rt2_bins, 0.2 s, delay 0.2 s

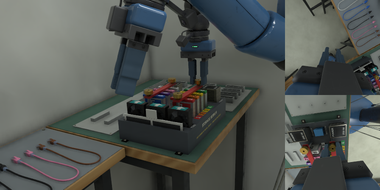R 381 49 130, 0 0 -100, -100 -6 0, 23. L 320 504 238, 22 26 -94, 77 -64 0, 25. Base. Camera 48 850 352, 54 -79 -29, -84 -55 -7

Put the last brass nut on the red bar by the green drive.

0 128 128 128 127 127 124 164 128 128 128 128 128 128 188 128 128 128
